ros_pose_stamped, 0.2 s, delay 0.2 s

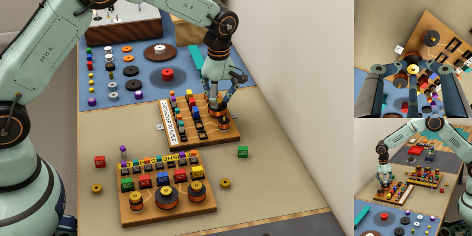R 514 119 70, -1 0 -100, -100 1 1, 32, tips 0 -24 146, 21 12 147, -20 12 147. Base. Camera 224 -832 809, 14 77 -63, 98 -21 -5
pose: {position: {x: 0.5144, y: 0.1191, z: 0.0695}, orientation: {x: 0.703, y: -0.712, z: -0.004, w: 0.004}}
gripper: {position: 0.0318}
thumb: {thumb_x: 0.0000, thumb_y: -0.0242, thumb_z: 0.1464}
index: {index_x: 0.0208, index_y: 0.0117, index_z: 0.1466}
middle: {middle_x: -0.0204, middle_y: 0.0118, middle_z: 0.1466}
base: {forward: 0.0000, left: 0.0000, turn_left: 0.000}

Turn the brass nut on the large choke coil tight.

pose: {position: {x: 0.5142, y: 0.1188, z: 0.0696}, orientation: {x: 0.702, y: -0.713, z: -0.004, w: 0.003}}
gripper: {position: 0.0223}
thumb: {thumb_x: 0.0000, thumb_y: -0.0192, thumb_z: 0.1464}
index: {index_x: 0.0168, index_y: 0.0097, index_z: 0.1466}
middle: {middle_x: -0.0164, middle_y: 0.0088, middle_z: 0.1466}
